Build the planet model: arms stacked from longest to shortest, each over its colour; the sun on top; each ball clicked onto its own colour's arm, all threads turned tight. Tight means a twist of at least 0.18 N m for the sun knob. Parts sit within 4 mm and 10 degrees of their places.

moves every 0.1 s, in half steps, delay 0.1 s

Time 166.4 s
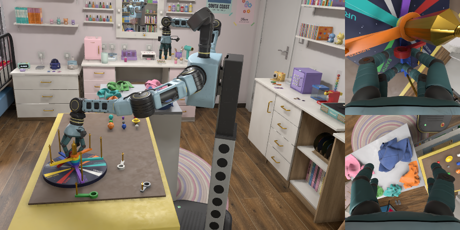C521 R489600784500600500478500402112t519434631i519566631m481566631r481434631e563551770 L390675571482596477427471438027t518521631i519478631m481494630r481505630e471609561

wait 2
L500478502
L500454502
L498426501
L498412501
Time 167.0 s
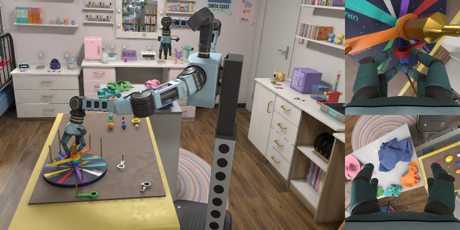C521 R489600784500600500478500402112t519434631i519566631m481566631r481434631e563551770 L390670571482596477427471438027t518521631i519478631m481495630r481505630e471607559

L497402503
L499400504
L499402504
L501406513
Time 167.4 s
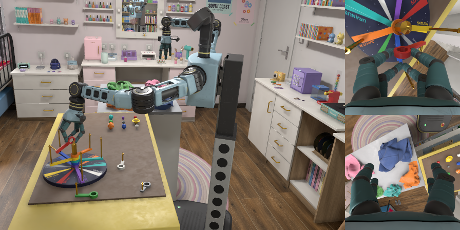C521 R489600784500600500478500402112t519434631i519566631m481566631r481434631e563551770 L390653571481596477427471438027t518521631i519478631m481495630r481505630e471602558

L503420536498500501500
L509434562497500503500e492478506
L511444579495500505500e489482512
L513452586495500505500e486480515
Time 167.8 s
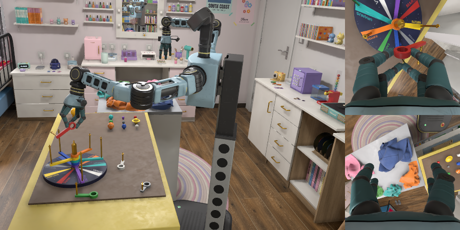C521 R489600784500600500478500402112t519434631i519566631m481566631r481434631e563551770 L392639577480595476428469438027t518521631i519478631m481495630r481505630e469598560

L513474586495500505500e488492515
L514502582497500505500
L512532582497500503500
L512550582497500503500
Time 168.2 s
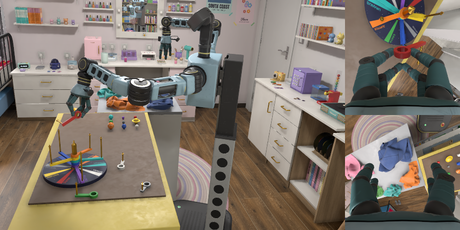C521 R489600784500600500478500402112t519434631i519566631m481566631r481434631e563551770 L394635592476593473429465439027t518521631i519478631m481495630r481505630e466597564

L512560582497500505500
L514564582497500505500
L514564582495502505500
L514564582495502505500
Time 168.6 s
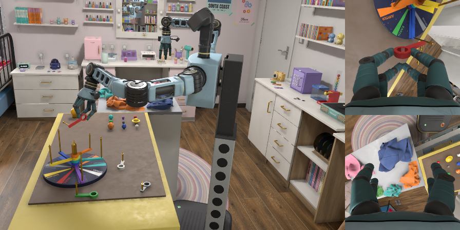C521 R489600784500600500478500402112t519434631i519566631m481566631r481434631e563551770 L397645606474592471430461440027t518521631i519478631m481495630r481505630e463602569

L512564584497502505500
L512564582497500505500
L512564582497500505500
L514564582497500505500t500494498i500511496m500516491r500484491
